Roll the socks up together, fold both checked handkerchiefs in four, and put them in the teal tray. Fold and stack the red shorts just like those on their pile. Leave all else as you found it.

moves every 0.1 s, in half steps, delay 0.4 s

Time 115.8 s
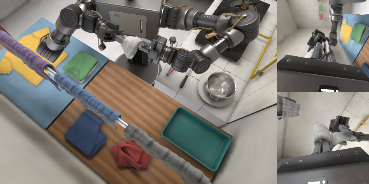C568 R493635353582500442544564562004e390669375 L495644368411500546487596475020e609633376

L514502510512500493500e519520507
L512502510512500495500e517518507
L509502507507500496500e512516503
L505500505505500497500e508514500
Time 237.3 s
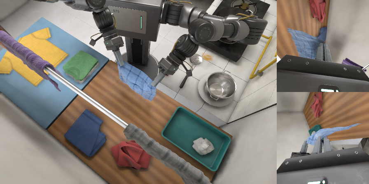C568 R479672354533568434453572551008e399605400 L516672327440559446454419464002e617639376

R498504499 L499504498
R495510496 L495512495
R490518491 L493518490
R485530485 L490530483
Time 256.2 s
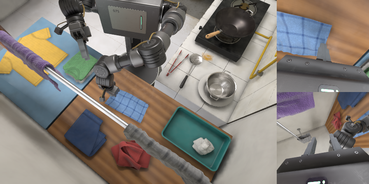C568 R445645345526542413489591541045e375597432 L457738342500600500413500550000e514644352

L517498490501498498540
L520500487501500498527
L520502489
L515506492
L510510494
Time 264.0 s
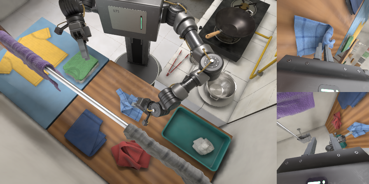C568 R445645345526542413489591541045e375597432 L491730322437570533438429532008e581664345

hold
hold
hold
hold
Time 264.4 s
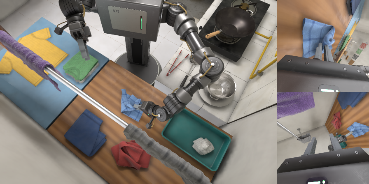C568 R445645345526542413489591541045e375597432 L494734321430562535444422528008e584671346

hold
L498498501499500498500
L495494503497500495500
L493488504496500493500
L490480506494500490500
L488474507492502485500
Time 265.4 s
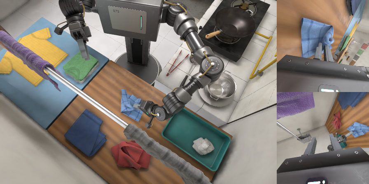C568 R445645345526542413489591541045e375597432 L492732322433566533441425530008e582666346

L475476514488502476500
L473478513488502476500
L473480515488502478500
L473484515488500478500
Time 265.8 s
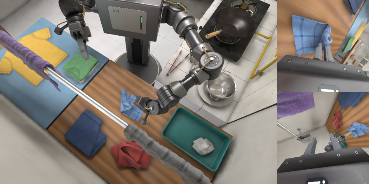C568 R445645345526542413489591541045e375597432 L489727324443577529432436536008e576656345

L470488517488500476500
L470494517488502476500
L468500516486502475500
L468502518486502477500
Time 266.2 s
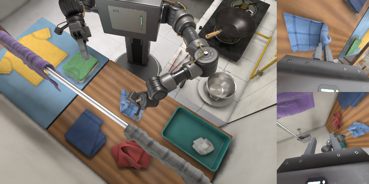C568 R445645345526542413489591541045e375597432 L484723326455586524424449541008e569649345

L468504518488502478500
L470506518488502478500
L470510517490500478500
L470514517491500481500
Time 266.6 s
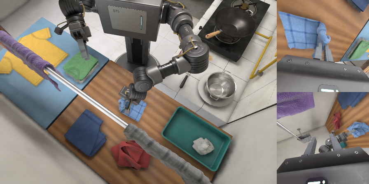C568 R445645345526542413489591541045e375597432 L479722329470594516418466545008e556642345

L471518515492500483500
L473524513492502485500
L475528514493502488500
L475530514494500490500
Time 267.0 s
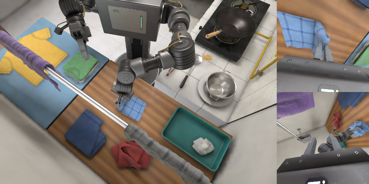C568 R445645345526542413489591541045e375597432 L473723333484598508414482548008e541638347

L478530512494500492500
L480532513496500493500
L482532512497500495500
L485530508499500498500
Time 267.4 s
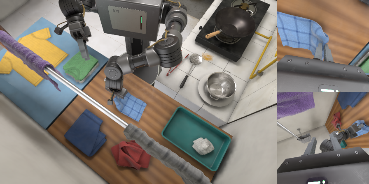C568 R445645345526542413489591541045e375597432 L467728336496600503413495549008e526639350

L490524506
L492520506
L495512503
L498506501
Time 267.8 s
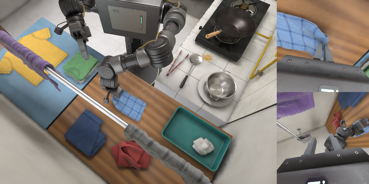C568 R445645345526542413489591541045e375597432 L463734338500600500413500549008e519643351

hold
hold
L500500500500500500540
L500500500500500500540
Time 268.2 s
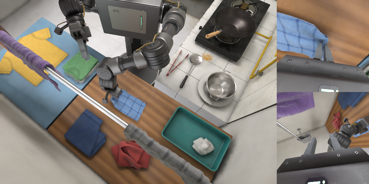C568 R445645345526542413489591541045e375597432 L461738339500600500413500549008e518645350

L500500500500500500540
L500500500500500500540
L500500500500500500540
L502500501500500500530
hold
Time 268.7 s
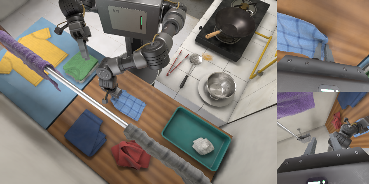C568 R445645345526542413489591541045e375597432 L461738339500600500413500549025e518645350

hold
hold
L500498500
hold
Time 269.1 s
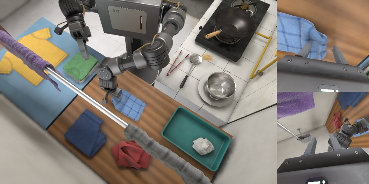C568 R445645345526542413489591541045e375597432 L461738339500600500413500549070e518645350

L498496501
L499492502
L502482501e500482506
L507474498
L514468494
L524468488
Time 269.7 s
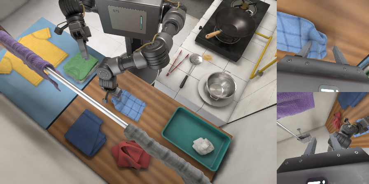C568 R445645345526542413489591541045e375597432 L461737339500600500413500549070e518644351

L541476478
L556488472
L568498465500498500500
L574500461
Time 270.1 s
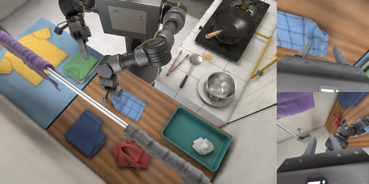C568 R445645346526542413489591541045e375597432 L464732338500600500413500549070e520640351

L578502460
L575504461
L566510465501498498500
L554514472
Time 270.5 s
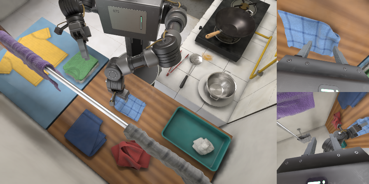C568 R445645345526542413489591541045e375597432 L476730331500600500413500549070e532638349

L539522480
L527526487
L516528494
L509522496e505506497
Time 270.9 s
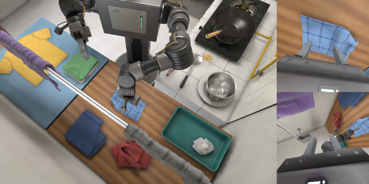C568 R445645345526542413489591541045e375597432 L489732325500600500412500548070e542639347

L505516497
L502508499
hold
hold
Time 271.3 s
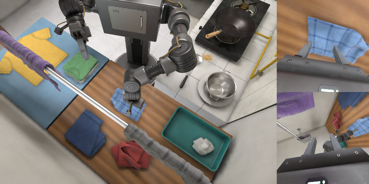C568 R445645345526542413489591541045e375597432 L493736323501600500412500548070e544642345

L500502500
hold
L499506502
L499510502499500502500
L501514504
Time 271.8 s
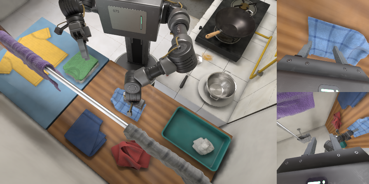C568 R445645345526542413489591541045e375597432 L493738322501600500412500548070e544642345

L501514502
L499510502
L500506500
hold
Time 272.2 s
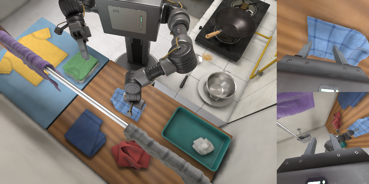C568 R445645345526542413489591541045e375597432 L493740323500600500412500548070e545643345

hold
hold
L500502500
L500504500
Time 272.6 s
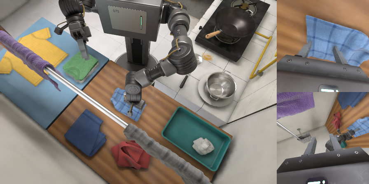C568 R445645345526542413489591541045e375597432 L493741323500600500412500548070e545644344

L500506500
L500508500
hold
L500506500
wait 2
L500506500500500500490
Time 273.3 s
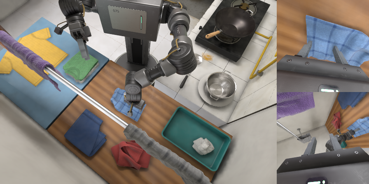C568 R445645346526542413489591541045e375597432 L493742323500600499412500548070e545645344

L500506500500500500490
L500506500502500501490
L502506501502500501490
L502508501500500500490
L499506502499500502490
L499506502499500502490
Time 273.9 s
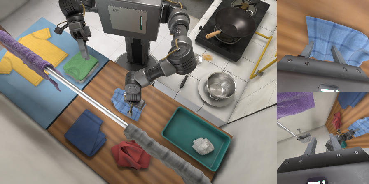C568 R445645346526542413489591541045e375597432 L493742323500600500412500548060e544645344

L500506500502500501490
L500508500502500501490
L500506500502500501490
L499506502500500500490
